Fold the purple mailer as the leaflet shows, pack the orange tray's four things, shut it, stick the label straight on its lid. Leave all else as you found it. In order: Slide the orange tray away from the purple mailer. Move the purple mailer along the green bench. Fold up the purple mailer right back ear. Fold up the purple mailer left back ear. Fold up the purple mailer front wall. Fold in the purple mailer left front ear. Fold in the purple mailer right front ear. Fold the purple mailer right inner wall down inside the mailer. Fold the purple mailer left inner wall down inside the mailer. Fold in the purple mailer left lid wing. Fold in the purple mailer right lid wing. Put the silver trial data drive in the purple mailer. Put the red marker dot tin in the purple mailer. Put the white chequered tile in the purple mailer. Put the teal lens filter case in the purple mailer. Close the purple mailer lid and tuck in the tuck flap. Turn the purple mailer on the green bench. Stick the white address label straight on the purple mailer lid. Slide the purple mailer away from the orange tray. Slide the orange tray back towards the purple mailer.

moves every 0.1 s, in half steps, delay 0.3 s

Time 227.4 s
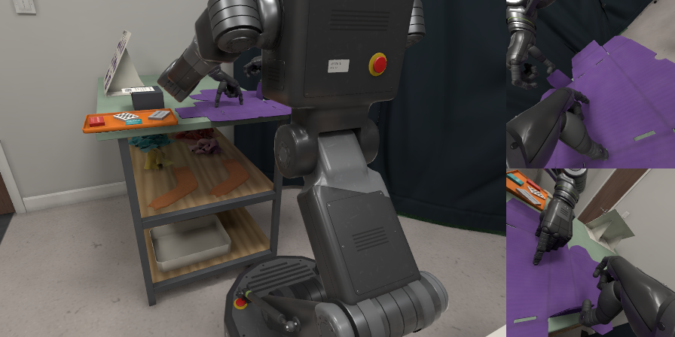C526 R504560597472596511404472508032t515515609i516580610m506544574r490540566l479539559e596529541 L478576562501600500412501452065t514509623i515402626m506457574r490460566l479461560e448539478

R528498444497478485500t503483501i500512500 L396466513523464495500t501491488i500506486
R524502446497480485500t501490499i500509498 L398492527521464496500t501490485i501506488
R520504446497480485500 L403514538521466496500t500495491i500503493
R498510453496478486500 L425546535522466497500t500496493i500503495
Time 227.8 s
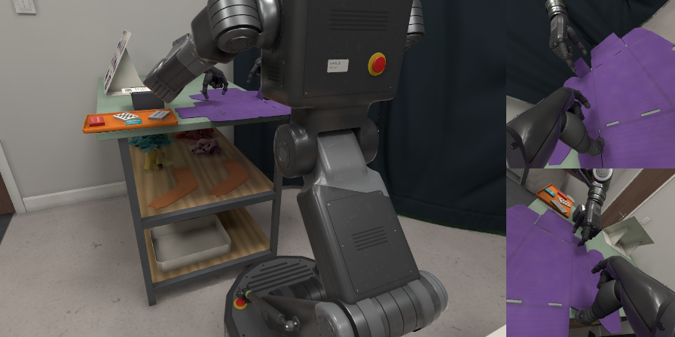C526 R511559586482598506402482493063t515494624i515600625m506544574r490540566l479539559e603529541 L461567564501599512423509436042t515493621i515415620m506457574r490460566l479461560e440539472

R478518462496478486500 L446564523521466498500t500493498i501507499m500500498r500500499l500500499
R461530473496478483500e438490507 L471550510513478498500t500499498i500501498m501500500r500500501l501500500
R461538488497482485500e434490505 Lt500496499i500503499m500500499r500500499
R473548496499488491500 Lt500502499i500497499m500500501r500500501
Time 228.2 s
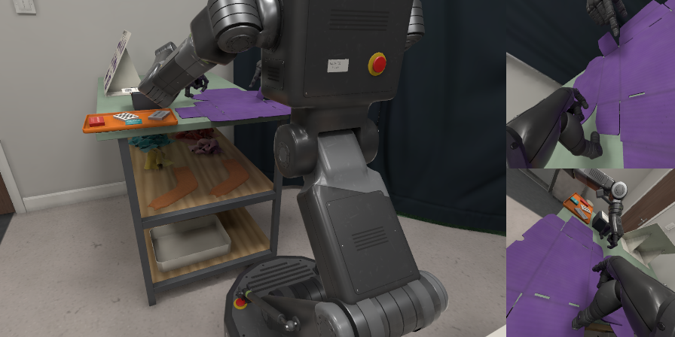C526 R513561575492600502403492478070t515488623i515603625m506544574r490540566l479539559e604528541 L443573572499596527442522421031t516485608i516422609m506457574r490460566l479461560e438541467

R492554498
R502546499
R502534499
R502528499
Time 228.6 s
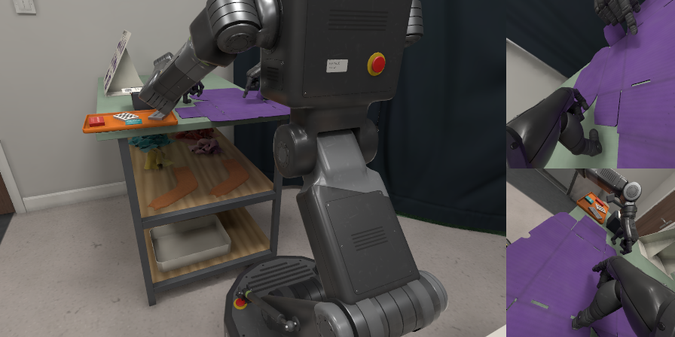C526 R506571573500600500406500467070t515488623i515603625m506544574r490540566l479539559e592527541 L440577573498595531448526419027t516482607i516424608m506457574r490460566l479461559e439545464

R501526497
R503522498
Ri501504499
Rt500502501i501505498
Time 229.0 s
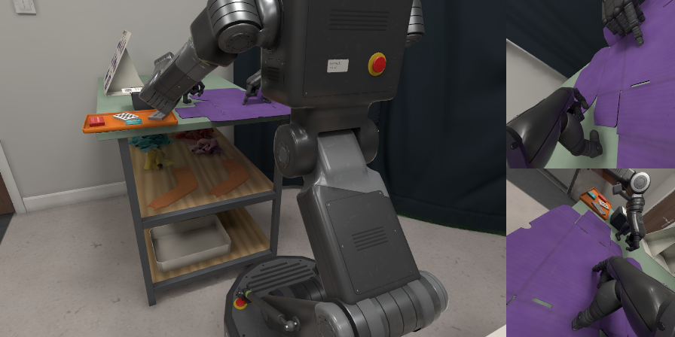C526 R506577573499600500406499467072t515487623i515603625m506544574r490540566l479539559e591531540 L440577573498595531447526419029t516483607i516422608m506457574r490460566l479461560e439545464

Rt500503501i501505498
Ri501506498
hold
Rt499504501 L498500501
Ri501506498
